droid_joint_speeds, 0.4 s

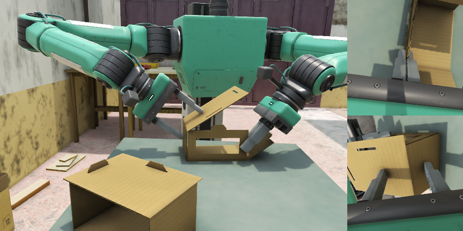R joints 105 71 -117 115 -41 41 -157, 522 -230 81, 12 80 -59, -8 -58 -81, 66. L joints 85 19 -93 89 -73 51 -36, 585 -108 38, -7 -63 -77, -99 13 -1, 1. Torso joints 554. Camera 1132 -382 254, -95 18 -24, 19 98 1

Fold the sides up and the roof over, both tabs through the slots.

[0.35, -0.19, -0.22, 0.06, -0.53, 0.15, 0.63, 0.45, 0.00, 0.00, 0.00, 0.00, 0.00, 0.00, 0.00, 1.00, -0.002]
